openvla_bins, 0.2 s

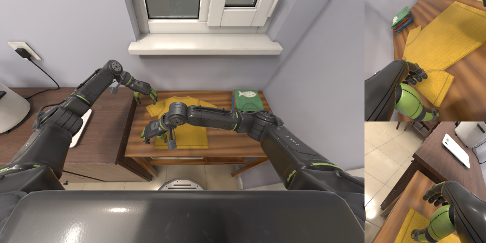R -118 91 578, 1 53 85, -100 0 0, 66, tips 15 6 125, 21 86 126, 4 88 125, -12 87 122, -28 90 109. L -197 -109 699, 0 54 84, -100 1 0, 67, tips 15 -6 125, 21 -86 126, 4 -88 125, -12 -87 122, -28 -90 109. Base. Head 0 57. Camera 595, 0 -54 -84

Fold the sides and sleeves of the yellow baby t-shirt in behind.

127 133 136 128 128 128 127 128 132 128 128 122 128 128 122 128 128 124 128 128 121 128 127 133 136 128 128 128 128 128 124 128 128 134 128 128 134 128 128 133 128 128 135 128 128 128 128 128 128
